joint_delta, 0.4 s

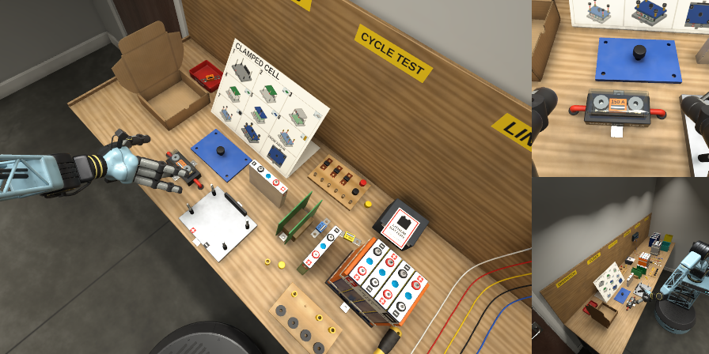R joints 20 35 -7 115 93 -42 50, 597 -475 953, 1 -79 -61, -100 0 -1, 126, tips 0 -76 176, 30 122 159, 0 73 178, -30 125 157. Torso joints 470. Base. Camera 71 -358 1712, 29 -35 -89, -71 -70 4

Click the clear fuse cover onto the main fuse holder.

done
